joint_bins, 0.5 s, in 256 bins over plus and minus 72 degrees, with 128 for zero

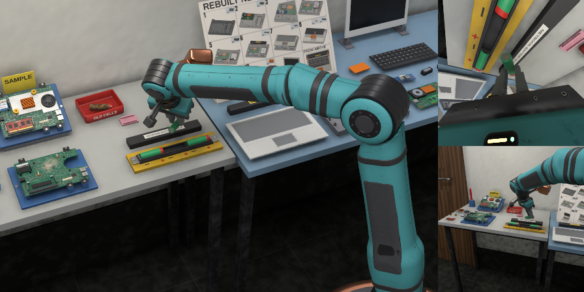R joints -2 11 98 -27 69 91, 777 -72 75, 9 -42 -90, 98 19 1, 17. Camera -94 1209 1351, 37 -65 -66, -85 -52 4

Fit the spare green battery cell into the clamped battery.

127 131 124 136 144 160 0
